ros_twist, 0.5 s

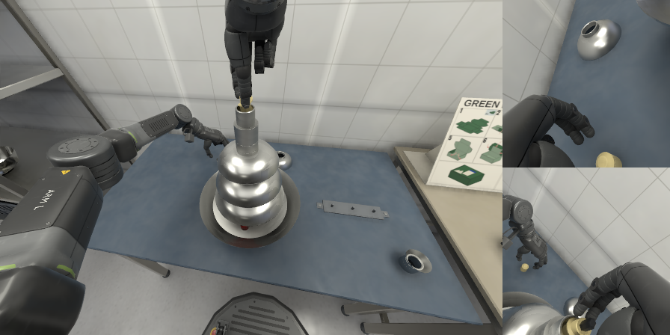R 433 82 433, 0 1 -100, 96 27 0, 20, tips 14 28 125, 24 62 126, 6 64 125, -10 43 55, -22 42 50. L 665 269 60, 0 0 -100, -50 87 0, 47, tips 15 -16 124, 24 -78 126, 6 -78 125, -10 -41 66, -22 -39 60. Base. Head 10 39. Camera 149 17 560, 67 13 -73, 17 -98 -2

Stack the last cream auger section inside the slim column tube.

right_twist: {linear: {x: 0.021, y: -0.007, z: 0.084}, angular: {x: 0.01, y: 0.01, z: -0.03}}
right_gripper: {position: 0.036}
right_thumb: {thumb_x: 0.001, thumb_y: -0.021, thumb_z: 0.001}
right_index: {index_x: 0.000, index_y: 0.025, index_z: 0.001}
right_middle: {middle_x: 0.000, middle_y: 0.020, middle_z: 0.001}
right_ring: {ring_x: 0.000, ring_y: -0.003, ring_z: 0.006}
right_little: {little_x: -0.001, little_y: -0.002, little_z: 0.004}
left_twist: {linear: {x: 0.000, y: 0.000, z: 0.000}, angular: {x: 0.00, y: 0.00, z: 0.00}}
left_gripper: {position: 0.047}
left_thumb: {thumb_x: 0.000, thumb_y: 0.000, thumb_z: 0.000}
left_index: {index_x: 0.000, index_y: 0.000, index_z: 0.000}
left_middle: {middle_x: 0.000, middle_y: 0.000, middle_z: 0.000}
left_ring: {ring_x: 0.000, ring_y: 0.000, ring_z: 0.000}
left_little: {little_x: 0.000, little_y: 0.000, little_z: 0.000}
cmd_vel: {linear: {x: 0.000, y: 0.000}, angular: {z: 0.000}}
head: {pan: 0.00, tilt: 0.00}
